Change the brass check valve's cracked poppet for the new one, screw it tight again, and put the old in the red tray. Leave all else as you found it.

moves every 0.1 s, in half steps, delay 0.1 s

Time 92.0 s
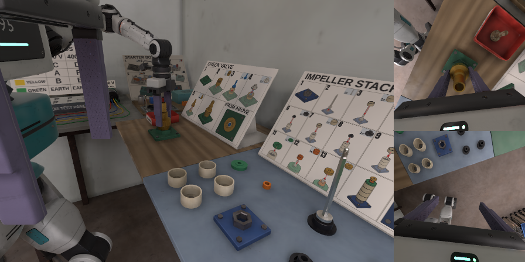C523 R469527295500600500503500400128e440482229 L468569439500600500537500593056e410476481

hold
hold
hold
hold
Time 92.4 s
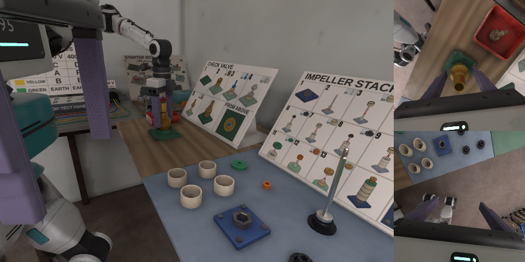C523 R469527295500600500503500400128e440482229 L468569439500600500538500592078e410476481

hold
L500498500
L500484500
L500466500
L498444500e485496503
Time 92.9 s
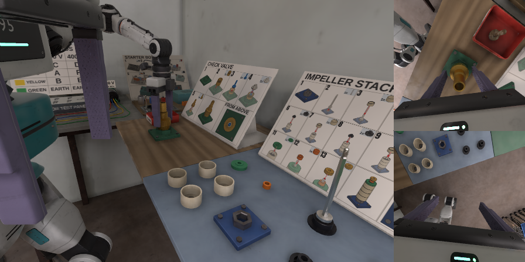C523 R469527295500600500503500400128e440482229 L468568439500600500539500592078e410476481

L500424500e483492502
L500412500e486484499
L497406497e489478495
L478414489
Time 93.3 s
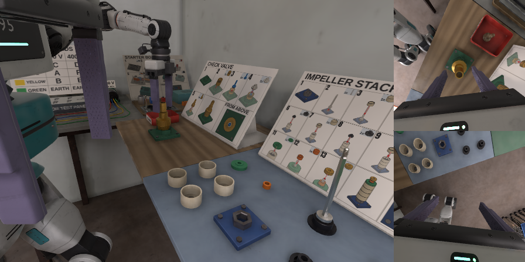C523 R469527295500600500503500400128e440481229 L468552439501600500539500592078e406474481

L460428479
L445454471
L441476469
L453490473
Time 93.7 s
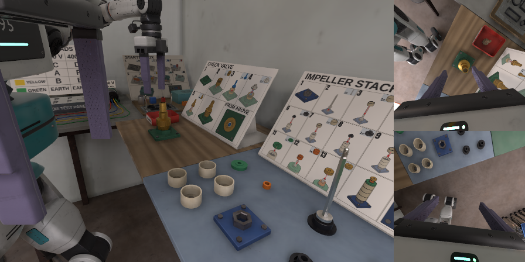C523 R469527295500600500503500400128e440482229 L460536435501600500539500592078e401472482

L467496482
L483498492
hold
hold
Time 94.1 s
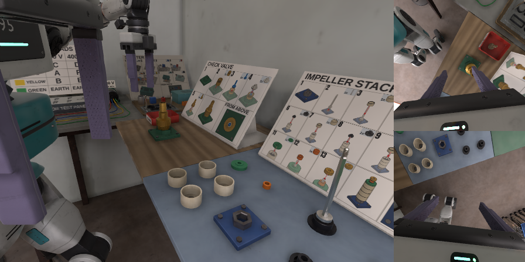C523 R469527295500600500503500400128e440482229 L452535431501600500539500592078e398474483

hold
hold
hold
hold
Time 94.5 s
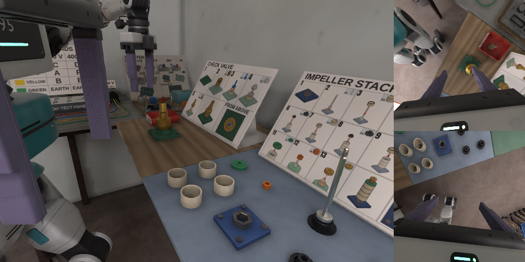C523 R469527295500600500503500400128e440482229 L452535431500600500539500592078e398474483

hold
hold
hold
hold
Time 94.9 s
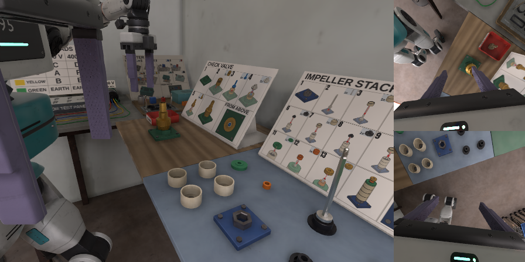C523 R469527295500600500503500400128e440482229 L452535431500600500539500592078e398474483

hold
hold
hold
hold
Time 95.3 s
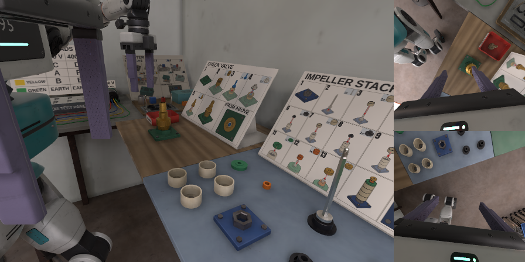C523 R469527295500600500503500400128e440482229 L452535431500600500539500592078e398474483

done
